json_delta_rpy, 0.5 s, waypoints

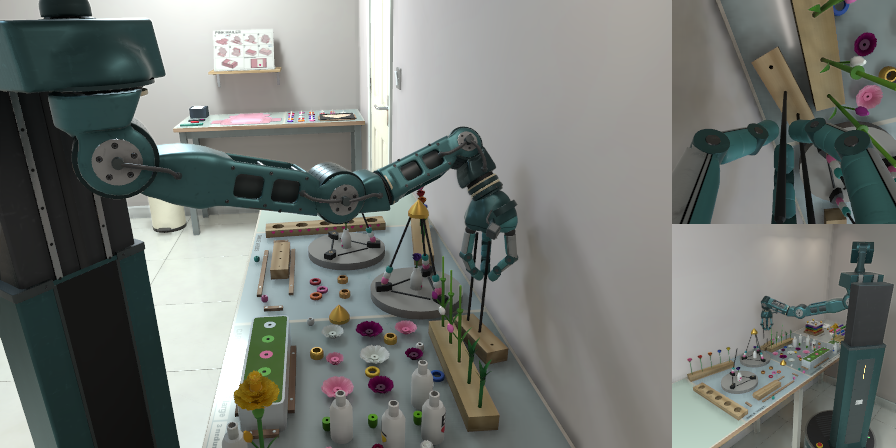R 457 487 165, 0 0 -100, -99 16 0, 12, tips 0 -14 153, 12 7 153, -13 8 153. Base. Camera 723 -407 620, -53 77 -36, 83 56 -3

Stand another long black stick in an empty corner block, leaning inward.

{"arm": {"grip": 0.00, "thumb": {"thumb_x": 0.0, "thumb_y": 5.3, "thumb_z": -0.8}, "index": {"index_x": -5.8, "index_y": -3.2, "index_z": -0.6}, "middle": {"middle_x": 4.3, "middle_y": -2.9, "middle_z": -0.6}}}
